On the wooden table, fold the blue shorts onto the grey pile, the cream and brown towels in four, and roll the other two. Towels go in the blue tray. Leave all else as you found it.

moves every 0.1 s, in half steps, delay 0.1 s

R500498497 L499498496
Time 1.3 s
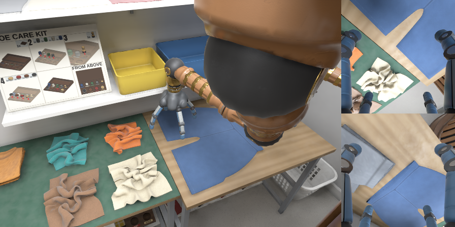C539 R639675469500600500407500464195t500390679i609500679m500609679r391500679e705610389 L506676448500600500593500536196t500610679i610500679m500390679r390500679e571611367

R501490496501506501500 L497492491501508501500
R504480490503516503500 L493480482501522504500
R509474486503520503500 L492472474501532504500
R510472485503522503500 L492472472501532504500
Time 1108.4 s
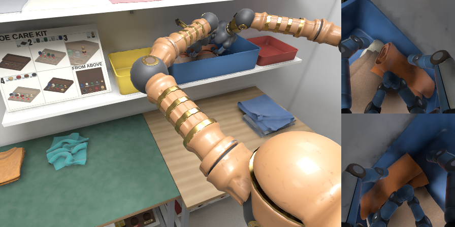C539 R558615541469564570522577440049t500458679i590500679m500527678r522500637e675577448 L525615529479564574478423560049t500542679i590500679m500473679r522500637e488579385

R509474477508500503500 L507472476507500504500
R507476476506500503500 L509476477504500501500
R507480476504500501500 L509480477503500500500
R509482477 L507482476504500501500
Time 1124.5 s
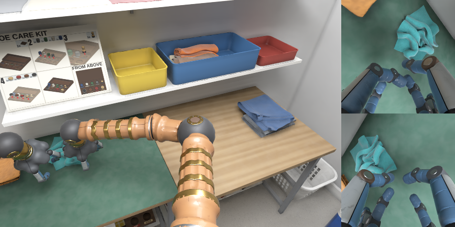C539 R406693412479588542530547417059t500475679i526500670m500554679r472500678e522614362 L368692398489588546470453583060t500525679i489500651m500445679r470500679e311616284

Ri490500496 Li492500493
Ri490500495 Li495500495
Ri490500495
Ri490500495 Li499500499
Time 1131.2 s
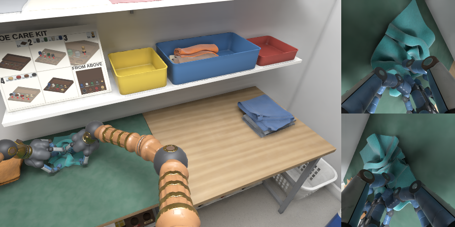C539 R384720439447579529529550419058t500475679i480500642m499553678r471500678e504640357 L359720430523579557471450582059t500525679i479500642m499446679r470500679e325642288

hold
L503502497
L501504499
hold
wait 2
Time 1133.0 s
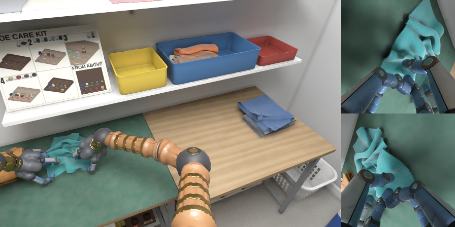C539 R396721428446579530529551419056t500475679i480500642m499551678r471500678e522641355 L356721414523579557470450581056t500525679i479500642m499450678r470500679e313643275

R519498476 L502498467
R519498476 L503500469e489500486
R516498473e516498499 L506500469
R514498472 L507498470
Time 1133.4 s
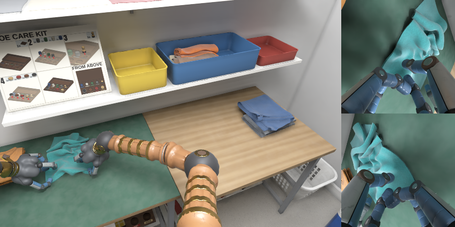C539 R401720423446579530529550419056t500475679i480500642m499551678r471500678e528642354 L356721407523579557470450581056t500525679i479500642m499450678r470500679e309644269

R512498472 L507498470
R512500472 L509500472
R512500472 L509500472
R512500472 L509498469
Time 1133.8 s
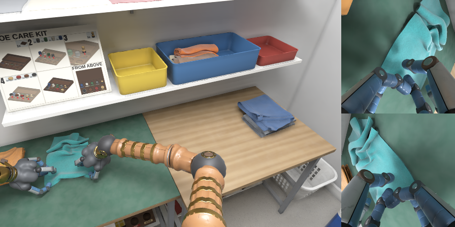C539 R403720418446579530529551419056t500475679i480500642m500551678r471500678e533642353 L358721401523579557470450581056t500525679i479500642m500450678r470500679e307645265

R513498473 L509498469
R510498473 L507498473
R506498483 L504498484
L503500494
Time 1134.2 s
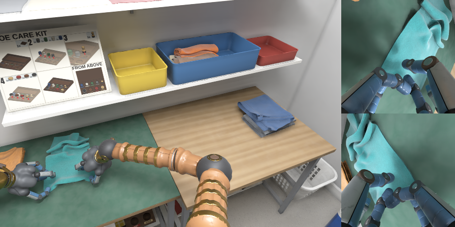C539 R405720412446579530529551419056t500475679i480500642m500551678r471500678e537644351 L359720396523579557470450581056t500525679i479500642m500449678r470500679e304646260

hold
hold
R503480494 L501480496
R503464492497500500500 L503462492499500501500
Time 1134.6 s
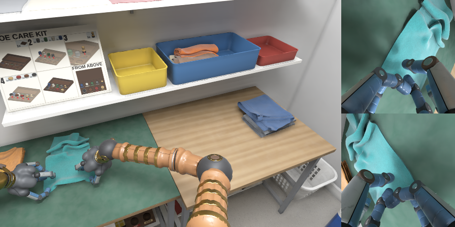C539 R406720412446579530529550419057t500475679i480500642m500552678r471500678e538644351 L359720395523579557470450581057t500525679i479500642m500449678r470500679e304646260

R502468493489500494500 L504466493490500498500
R497482494482500490500 L506482497479500495500
R496492496476500487500 L506492500472500494500
R496494496475500488500 L507492499472500494500
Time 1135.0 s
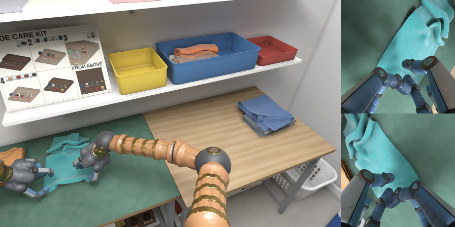C539 R406715411451584522531540414059t500475679i480500642m500554679r471500678e536638354 L360715394524584548469460586060t500525679i479500642m500445679r470500679e304641263

R497490494475502488500 L506490497473498495500e523470553
R499490493476502487500 L507488496473498495500e525472548
R497490491476500487500 L507488496475500494500e530480551
R497492494476500487500 L506492497475500494500
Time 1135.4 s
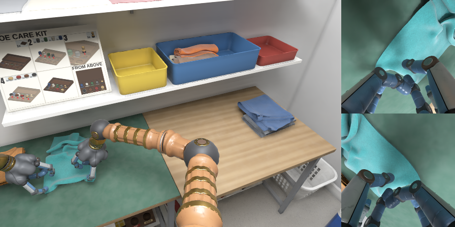C539 R405714409459591505533520408059t500475679i480500642m500554679r471500678e527633357 L362713393528591530467480592060t500525679i479500642m500445679r470500679e307634273

R496492496476500487500 L507492499473500495500
R497492494478500488500 L506492497473500495500
R500494494487500493500 L504492499
L503496497496500499500
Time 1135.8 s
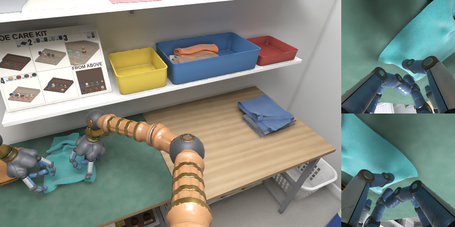C539 R405712408467594489534501406059t500475679i480500642m500554679r471500678e516630359 L363712393532594512466499594060t500525679i479500642m500445679r470500679e314631282

hold
R500498497500500500500 L500498497
hold
hold
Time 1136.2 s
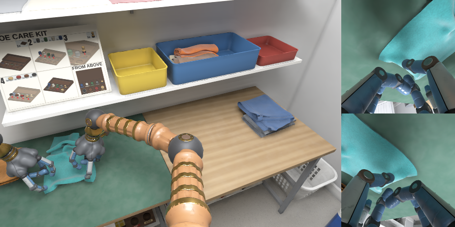C539 R405712407468594488534500406059t500475679i480500642m500554679r471500678e515630360 L363712392533594512467500594060t500525679i479500642m500445679r470500679e315631283

hold
hold
L501498499
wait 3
Lt500512500m500508501r493500499
